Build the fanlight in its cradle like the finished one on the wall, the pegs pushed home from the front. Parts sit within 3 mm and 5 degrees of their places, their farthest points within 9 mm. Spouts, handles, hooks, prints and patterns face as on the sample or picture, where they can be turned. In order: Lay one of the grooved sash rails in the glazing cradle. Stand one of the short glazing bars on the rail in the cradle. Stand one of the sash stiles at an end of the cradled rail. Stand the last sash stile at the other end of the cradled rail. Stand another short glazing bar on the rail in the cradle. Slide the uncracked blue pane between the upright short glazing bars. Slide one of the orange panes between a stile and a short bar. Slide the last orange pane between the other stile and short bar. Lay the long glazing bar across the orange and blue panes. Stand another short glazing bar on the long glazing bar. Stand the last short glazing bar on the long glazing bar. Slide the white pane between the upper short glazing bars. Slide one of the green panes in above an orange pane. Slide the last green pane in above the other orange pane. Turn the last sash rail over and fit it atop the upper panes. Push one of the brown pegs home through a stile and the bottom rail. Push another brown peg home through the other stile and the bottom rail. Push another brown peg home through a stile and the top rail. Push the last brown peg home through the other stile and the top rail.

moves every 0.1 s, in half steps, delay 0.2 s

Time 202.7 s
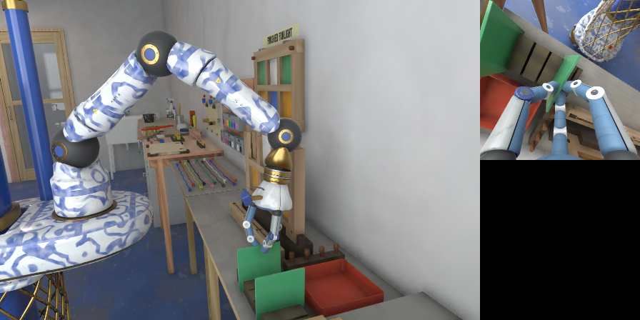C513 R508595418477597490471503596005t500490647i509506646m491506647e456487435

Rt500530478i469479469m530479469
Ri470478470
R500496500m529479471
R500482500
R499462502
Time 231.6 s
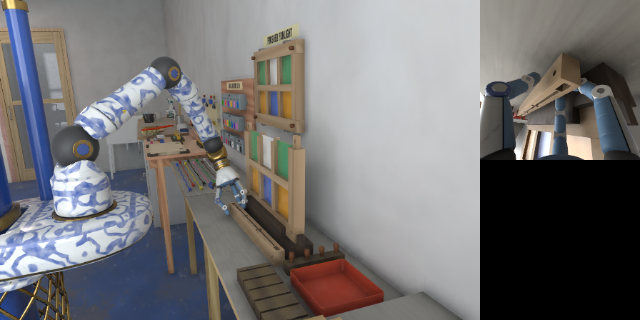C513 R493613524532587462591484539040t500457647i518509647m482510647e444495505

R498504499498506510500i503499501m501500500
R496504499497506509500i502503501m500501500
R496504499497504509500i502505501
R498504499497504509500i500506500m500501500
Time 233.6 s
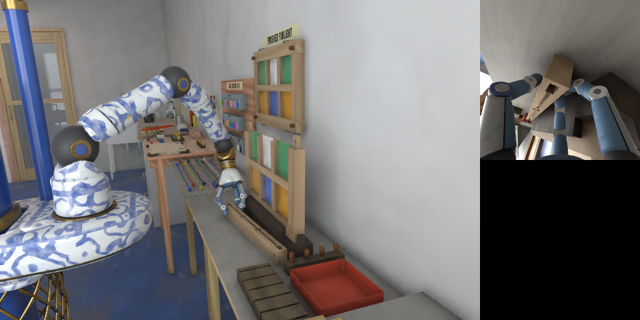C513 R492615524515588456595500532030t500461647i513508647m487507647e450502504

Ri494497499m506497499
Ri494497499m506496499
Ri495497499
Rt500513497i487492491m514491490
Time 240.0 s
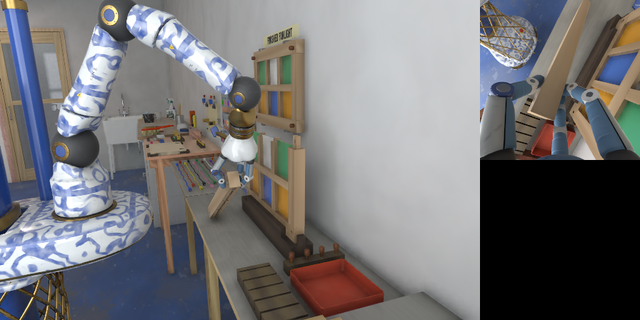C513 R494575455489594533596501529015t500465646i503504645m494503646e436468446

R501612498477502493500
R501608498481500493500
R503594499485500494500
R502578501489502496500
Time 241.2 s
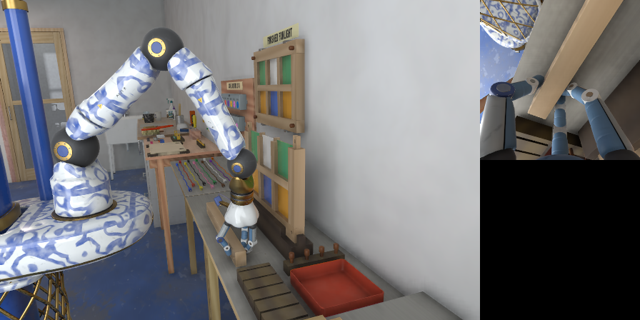C513 R495615453495599514596501529015t500465646i503504645m494503647e456484448

Rt500488500i510504501m492505500
Rt500483499
R499502502t500482499i511506502m492505500
Rt500494500i510506502m491505501
Rt500505501
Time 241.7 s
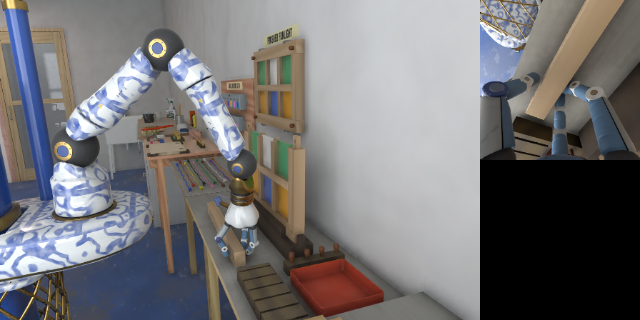C513 R495616453495599514596501528036t500449645i511507645m488507646e456484448

Rt500510502i504502501
hold
hold
hold
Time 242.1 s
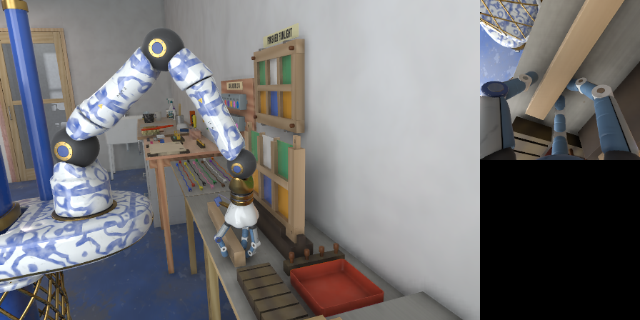C513 R495616453495599513596501528041t500455646i517510646m482510647e456484448

hold
R500484500
R499468504
R493450519498500499500
R488440538496500499500
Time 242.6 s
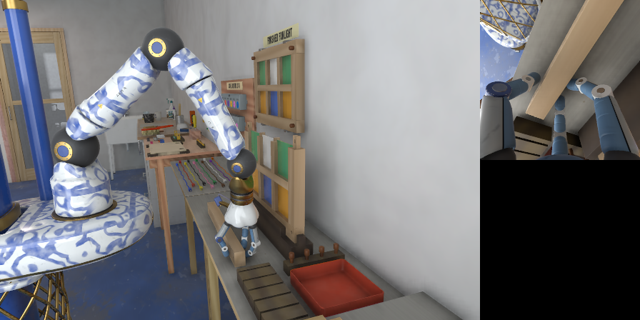C513 R495615453495599514596501528040t500457647i518510647m482510647e455483449

R483438558494500500500
R481444574492500499500
R476464587490500498500
R474484593491500497500
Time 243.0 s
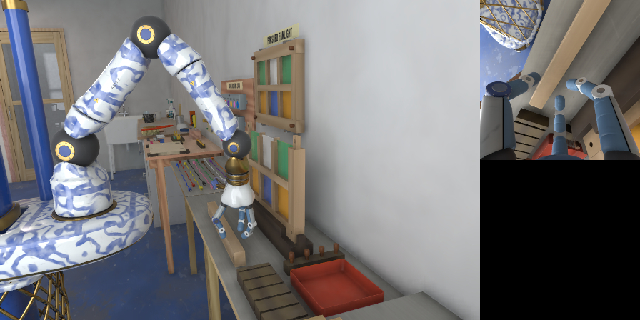C513 R492601462496599510596501528040t500457647i518510647m482510647e444473458

R475508591491500497500
R476528581492500499500
R480534565494500500500
R486528548494500498500
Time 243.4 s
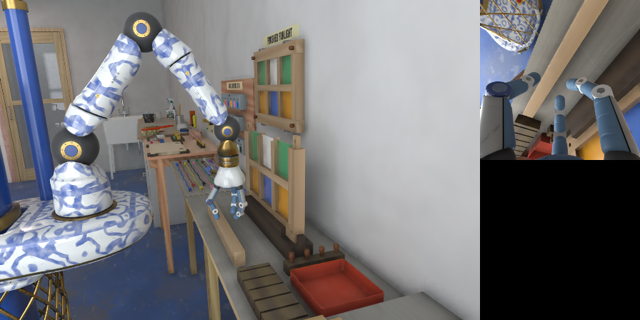C513 R488599479499600503596500528040t500457647i518510647m482510647e440471469

R490518528
R497508514
hold
R500500500
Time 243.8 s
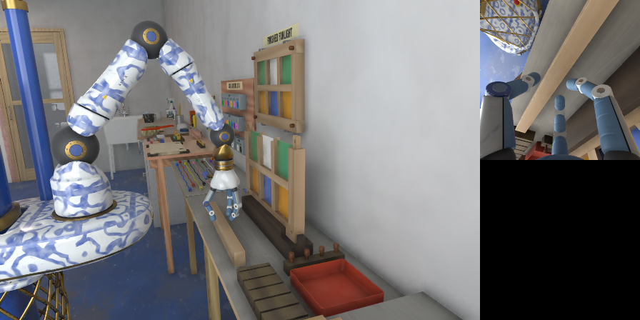C513 R484605489500600499596501528040t500457647i518510647m482510647e441474478

hold
hold
R500514500500502500500
R500528500500504500500
R502534501
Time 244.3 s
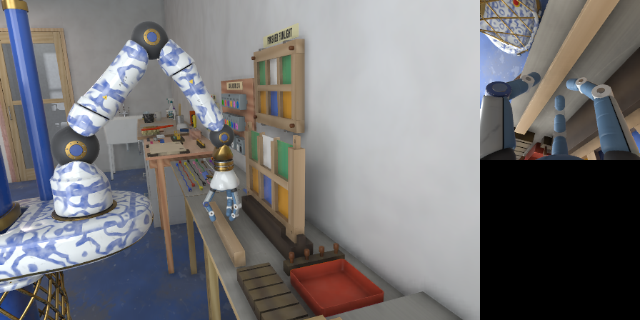C513 R484605490500600499596500528040t500457647i518510647m482510647e441474478

R501528498
R500516500
R500506500
hold
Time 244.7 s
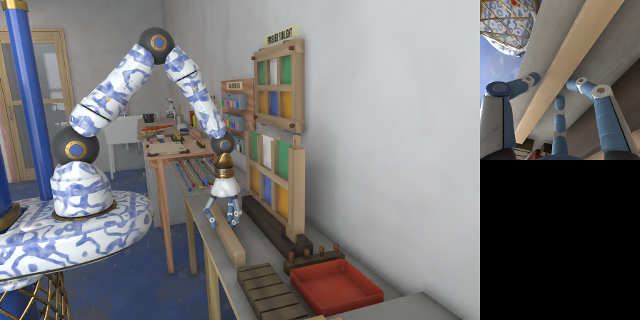C513 R484611490500600499596501527040t500457647i518510647m482510647e445478480

hold
Rt500503500i497499500m503499500
Rt500505500i495497500m505498500
Rt500505500
Rt500505500i495497500m505497500
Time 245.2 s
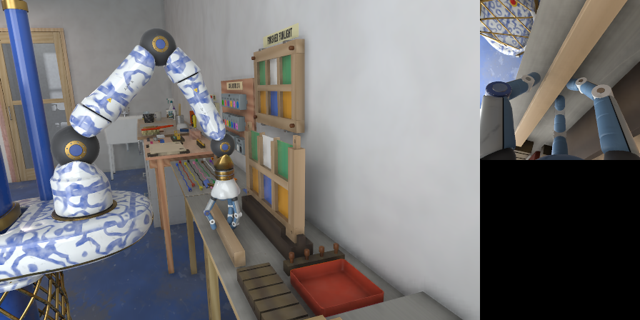C513 R484612490500600499596500527040t500457647i518510647m482510647e446479480

Rt500505500i495497500m505497500
Rt500505500i495497500
Rt500501500i495497500m505497500
Ri494496499m501499499
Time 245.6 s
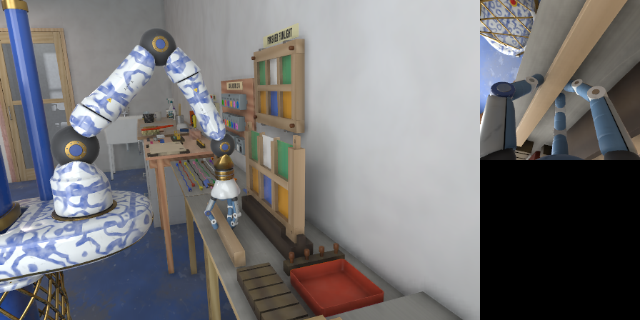C513 R484612490500600499596500527027t500463647i512507647m488507647e446479480

Ri494496499
Rt500508498i492495495m508495495
Rt500521493i478487483m522487485
Rt500532487i468480469m533481472
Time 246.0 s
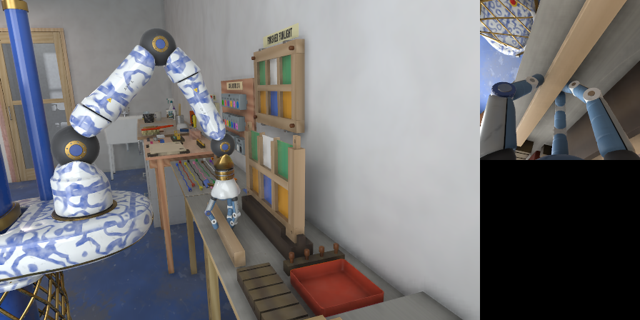C513 R485612490500600499596500527023t500463647i508506648m490506647e446479480

Rt500534484i467479466m533480469
Ri468479467m531480470
Rm532480469
hold
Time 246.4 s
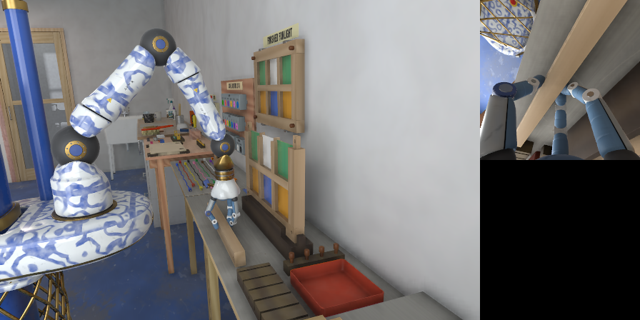C513 R484612490500600499596500527016t500466646i505505646m495505645e446479480

Rt500532485
hold
R500496500i467479467
hold
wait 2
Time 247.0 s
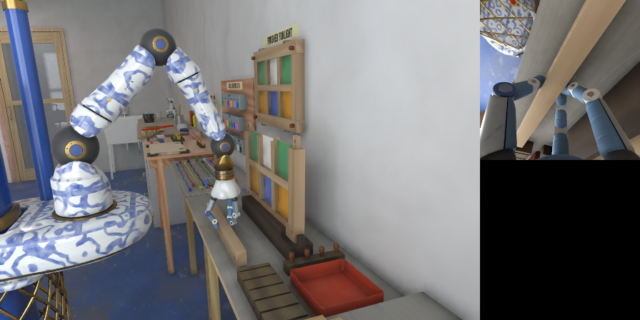C513 R484612490500600499596500527016t500466646i505505646m495505645e446479480

R500482500
R500462500
R504436501
R510418502
R516402502
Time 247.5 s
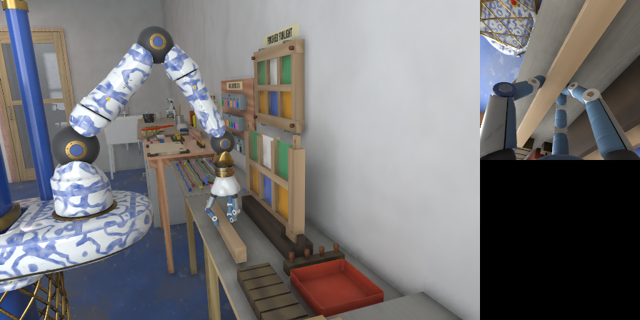C513 R485607490500600499596500526016t500466646i505505646m495505645e441474478

R523394500
R527394502
R527398502
R526398503
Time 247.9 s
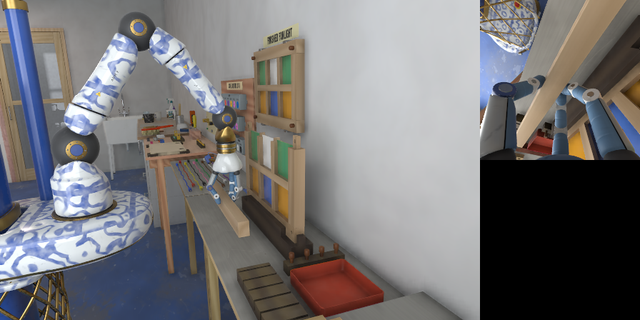C513 R488589490500600499596500526016t500466646i505505646m495505645e433468475

R529396502
R531396503500498500500
R531398503
R531398503
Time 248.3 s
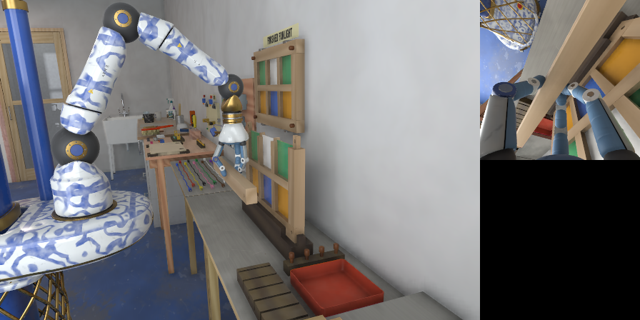C513 R494567491500600499596500527016t500466646i505505646m495505645e426464471

R533400504
R537402503
R541402505499498502500
R549408506
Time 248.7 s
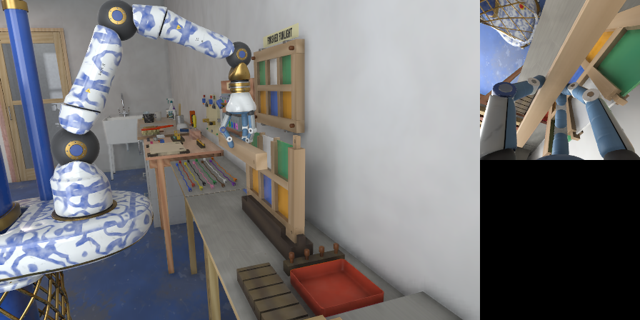C513 R500546492500600499596500527016t500466646i505505646m495505645e425463469

R560416505
R573436506
R579462506500498500500
R560500505
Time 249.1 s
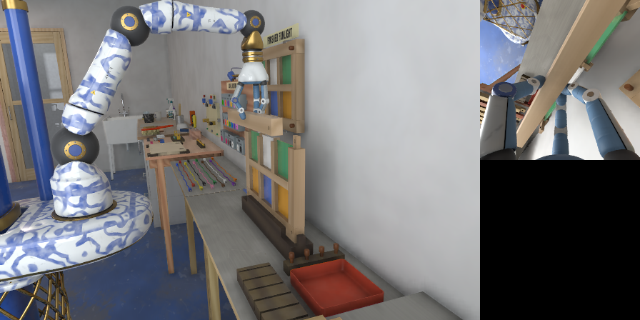C513 R513524493499600499596501528016t500466646i505505646m495505645e438470472

R535528502
R513526500
hold
R500502500
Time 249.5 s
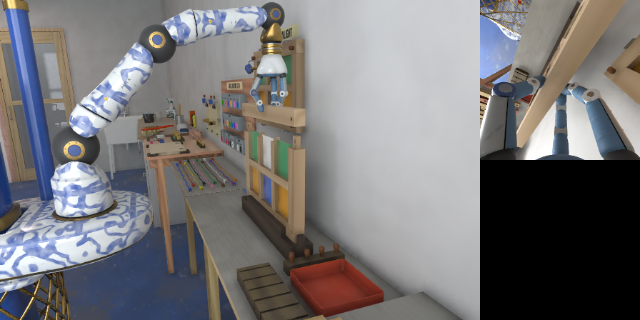C513 R523524494498600499596502529016t500466646i505505646m495505645e447477474

hold
hold
hold
R498506499500502500500
R496514499
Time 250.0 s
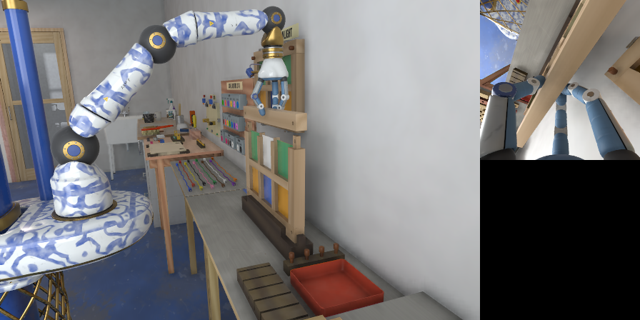C513 R524526494499600499596501529016t500466646i505505646m495505645e447477474

R498510499500502500500
hold
hold
R498498499
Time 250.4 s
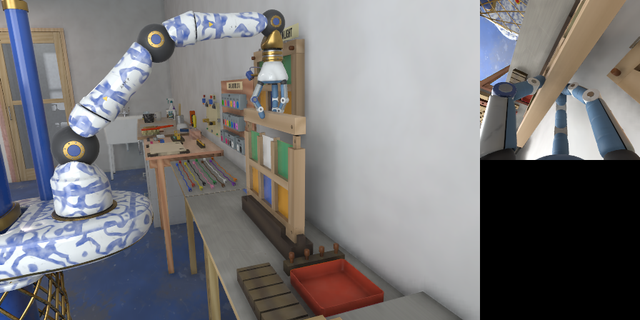C513 R523528494499600499596501528016t500466646i505505646m495505645e446477474

hold
hold
R500504500
R500510500499500502500
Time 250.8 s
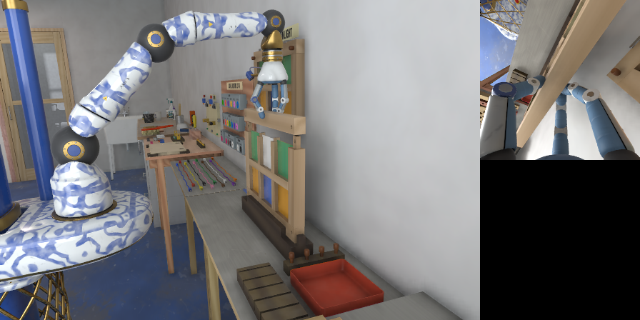C513 R523528494499600499596501528016t500466646i505505646m495505645e446477474

R498512499
R498510499
hold
hold
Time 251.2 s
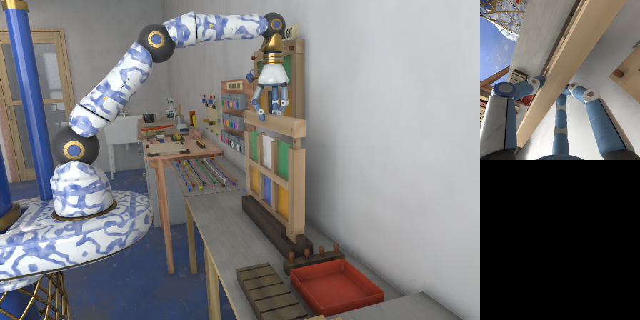C513 R523530494498600499596502528016t500467646i505505646m495505645e446477474

hold
hold
R499510502
R499516504
R499518504m531479469
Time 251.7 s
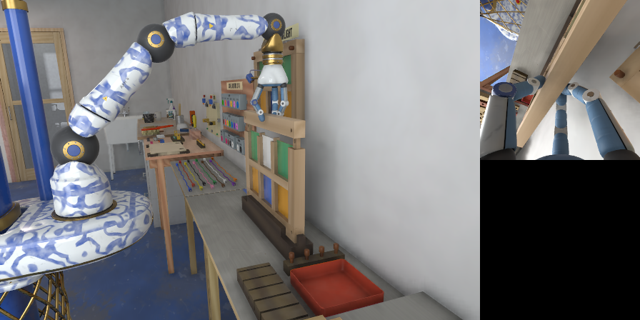C513 R523530494498600499596502528016t500467646i505505646m495505645e446477474

R501516503
R501510498t500531486
hold
R503508499
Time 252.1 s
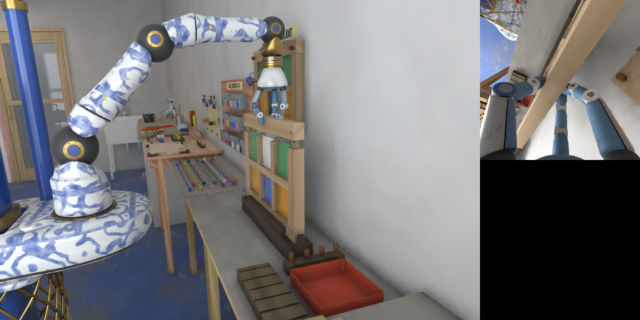C513 R523532494498600499596502528016t500467646i505505646m495506645e446477474

hold
R501510498
R501518498
R501526496
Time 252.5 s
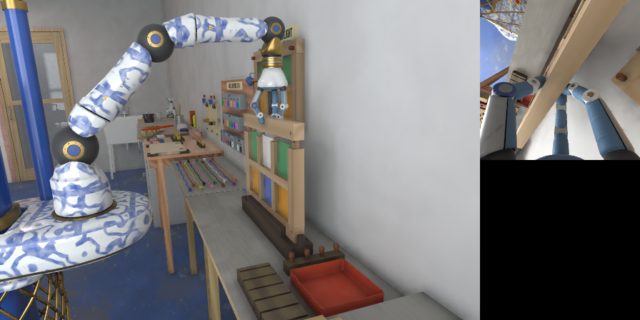C513 R523533494498600499596502528016t500467646i505505646m495506645e446477474

R502530494
R502530494
hold
R504514495
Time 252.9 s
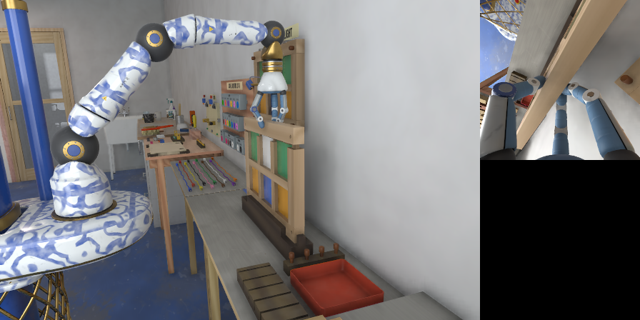C513 R523536494498600499596502528016t500467646i505505646m495506645e445476474

hold
R500508500
hold
hold
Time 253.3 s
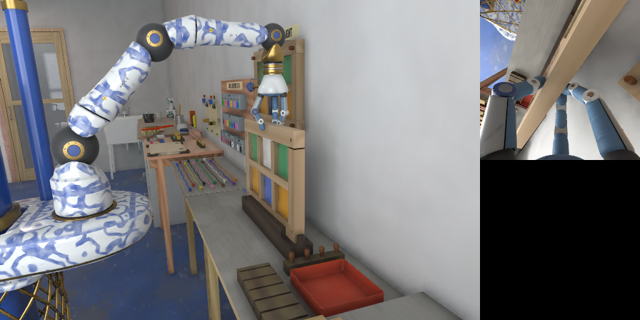C513 R523537493498600499596502528016t500467646i505505646m495506645e445476474

R500516504
R500520506
R500514504
R500506504
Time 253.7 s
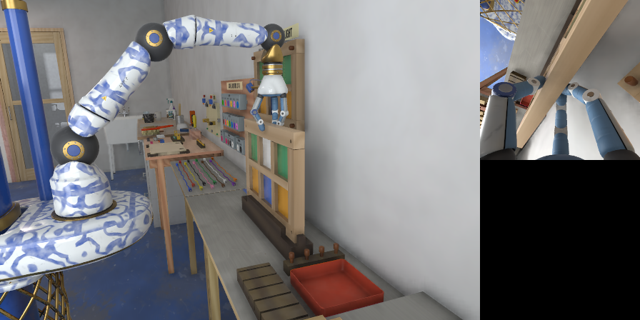C513 R523538493498600499596502528016t500467646i505505646m495506645e445476474

R500504504
R500502504
hold
hold
hold
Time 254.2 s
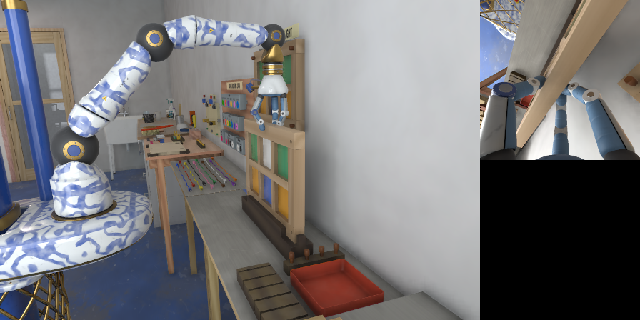C513 R523537494498600499596502528016t500467646i505505646m495506645e445476474

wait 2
R500504504t500491500i498496495m500497497
Rt500486500i510503500m489504501
Rt500483499
Ri512507503m489506503
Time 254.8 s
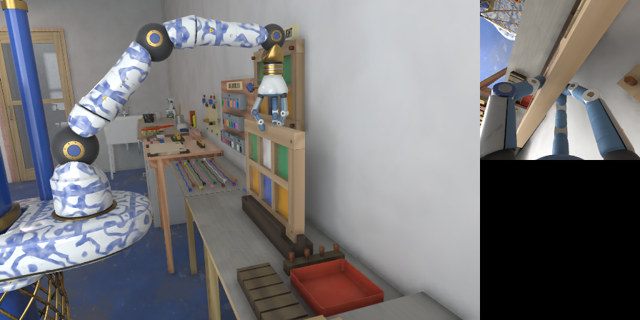C513 R523538494498600499596502528019t500462646i506504645m494504644e445476474

Rt500502500i509505502
Rt500508501i505503501
hold
hold
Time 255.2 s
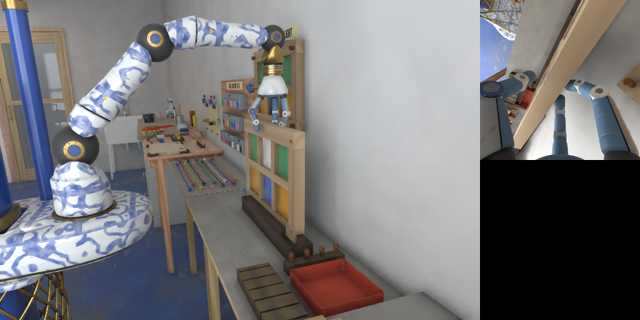C513 R523538494498600499596502528043t500452645i517510647m483510646e445476475

Rt500502501
hold
hold
hold
hold
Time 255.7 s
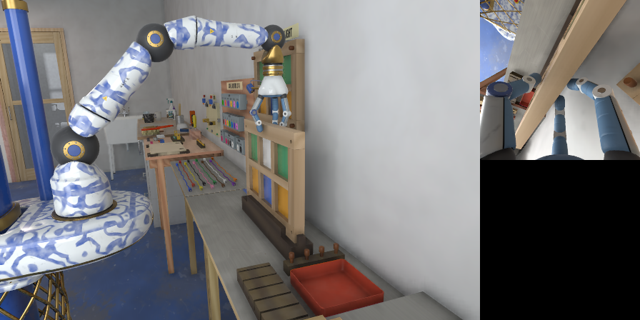C513 R523538494498600499596502528039t500459647i519511647m482510647e445476475

hold
hold
R498502499
hold
R500500500
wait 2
R501480498
R498460495500498500500
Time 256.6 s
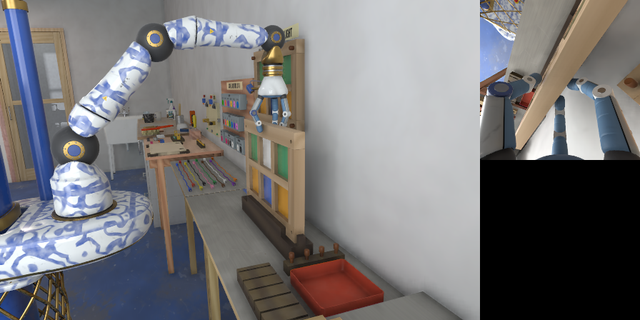C513 R523538494498600499596502528039t500459647i519511647m482510647e445476475

R485438477503490499500
R472426460503482499500
R462426435505474498500
R460438417505470498500
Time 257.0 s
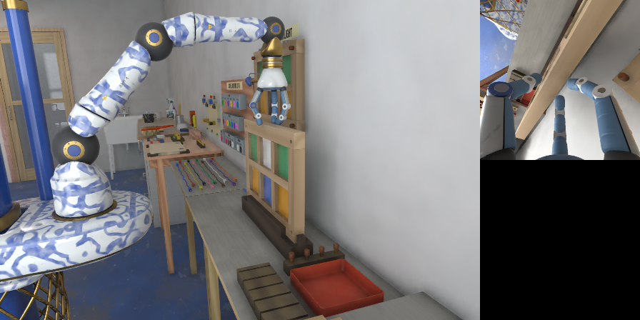C513 R521529491499600500595501532039t500459647i519511647m482510647e442473471

R465460399505470498500
R472486391505472498500
R485516392505478498500
R494540395503484497500
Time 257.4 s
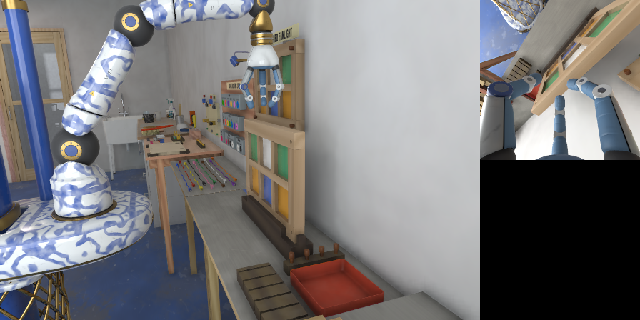C513 R515518476501600504587498549039t500459647i519511647m482510647e434466464

R500562408501488498500
R504580420501488498500
R507592430503490499500
R508600439503490499500
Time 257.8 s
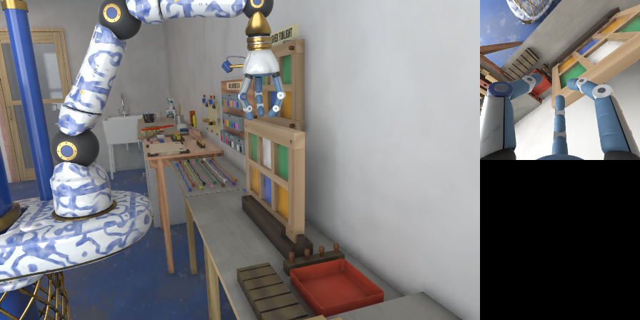C513 R513525454502600507580494560039t500459647i519511647m482510647e430464456

R511604448501492496500e528516489
R510604457501494496500
R510606461501494496500
R512606462501494498500
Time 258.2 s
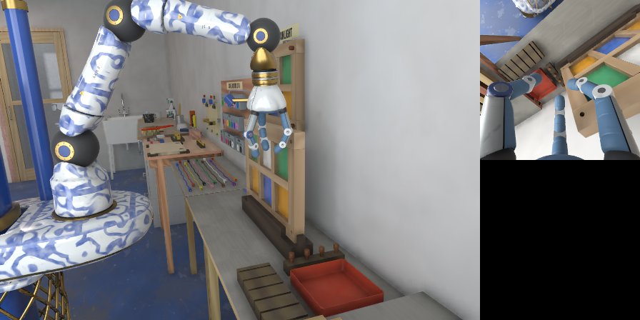C513 R515546441502599510575492566039t500459647i519511647m482510647e435467452

R513610466501494498500
R511610470501494498500
R515610476501494496500
R520608482501496496500
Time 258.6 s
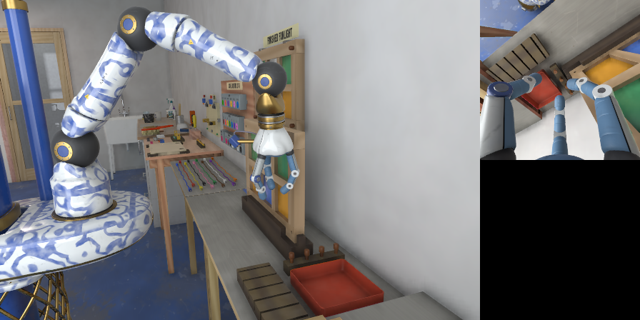C513 R517569433503599511572490569039t500459647i519511647m482510647e444473448

R529602498
R534588513499498497500
R530566516
R522538515
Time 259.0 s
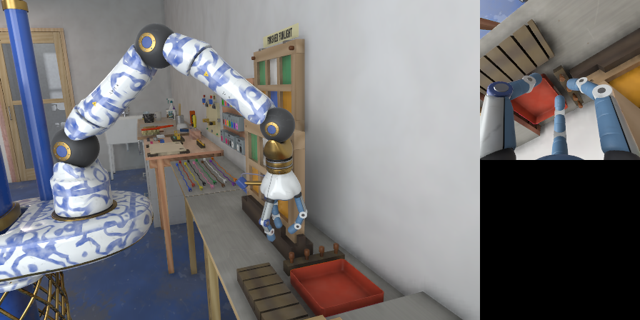C513 R521592430504599513569488571039t500459647i519511647m482510647e455484443

R512518509501500498500
hold
hold
hold
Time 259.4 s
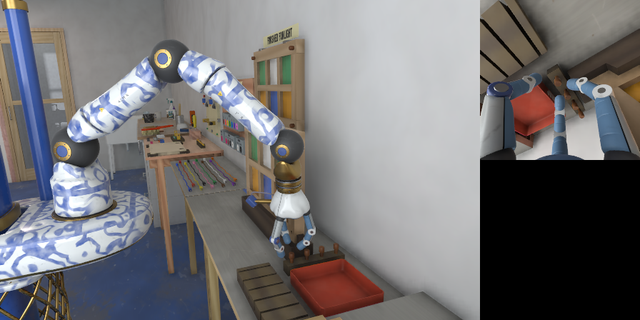C513 R526603432504599513568488572039t500459647i519511647m482510647e461491443

hold
Rt500510500
Rt500518500
Rt500518500
hold
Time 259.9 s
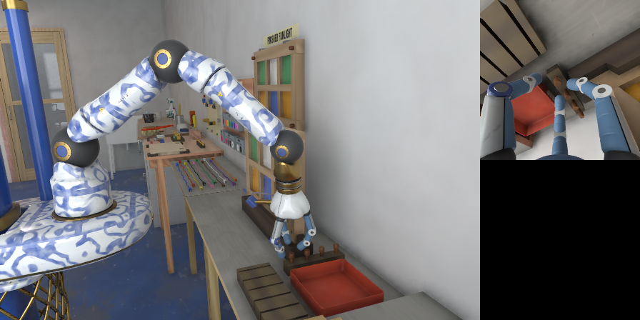C513 R526603432504599513568488572038t500461647i519511647m482510647e461491443

hold
hold
hold
hold
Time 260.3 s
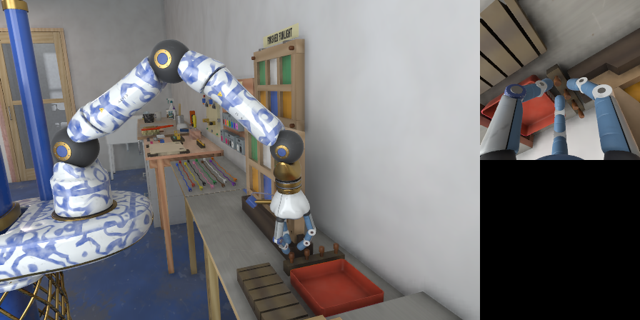C513 R526602432504599513568488572026t500479647i519511647m482510647e461491443

hold
R502512501502500501500
R502524501
R501528498502500501500
R501524498
R500514500
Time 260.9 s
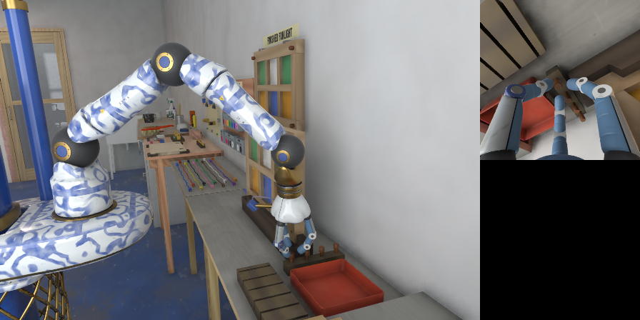C513 R526606432504599513568488572026t500479647i519511647m482510647e462493442

hold
hold
hold
Rt500503500i498498500m503499500
Rt500506500i496497500m505498500
